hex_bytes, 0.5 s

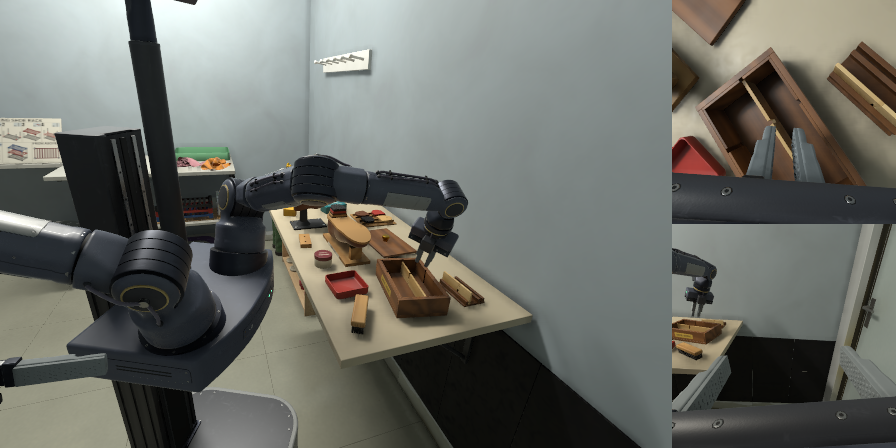R -220 267 201, 95 7 30, 31 -16 -94, 110. L 262 430 804, -3 92 38, 83 24 -50, 16. Base. Camera 1358, 2 38 92, 100 -5 0

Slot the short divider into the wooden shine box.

80080080080080080000089F85E7FD6AF728C4DD35800800800
